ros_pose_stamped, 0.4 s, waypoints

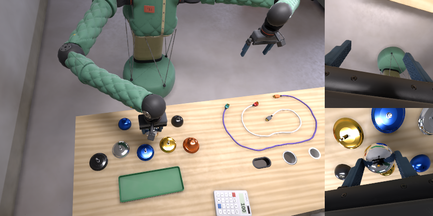R 946 -147 89, 0 0 -100, 0 -100 0, 63. L 672 400 232, 0 0 -100, 0 -100 0, 110. Camera 1291 -228 901, -48 16 -86, 18 98 8
right_pose: {position: {x: 0.9457, y: -0.1468, z: 0.0889}, orientation: {x: -1.000, y: -0.001, z: 0.001, w: 0.002}}
right_gripper: {position: 0.0632}
left_pose: {position: {x: 0.6717, y: 0.3997, z: 0.2316}, orientation: {x: -1.000, y: 0.000, z: 0.001, w: 0.000}}
left_gripper: {position: 0.1100}

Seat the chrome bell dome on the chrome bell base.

right_pose: {position: {x: 0.9830, y: -0.2879, z: 0.0839}, orientation: {x: -1.000, y: -0.001, z: 0.000, w: 0.001}}
right_gripper: {position: 0.0543}
left_pose: {position: {x: 0.6718, y: 0.3998, z: 0.2334}, orientation: {x: -1.000, y: 0.000, z: 0.001, w: 0.000}}
